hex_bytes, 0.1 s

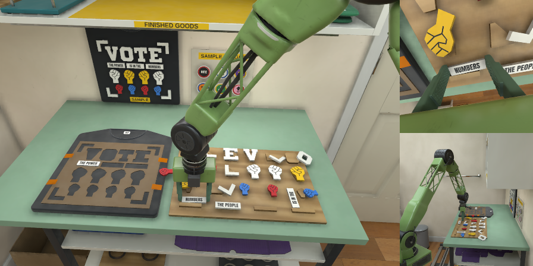R -4 628 512, 0 100 -1, 100 0 -1, 70. Base. Camera 648, 1 61 80, 100 -2 0

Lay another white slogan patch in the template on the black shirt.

8008007C080080080057B800800800
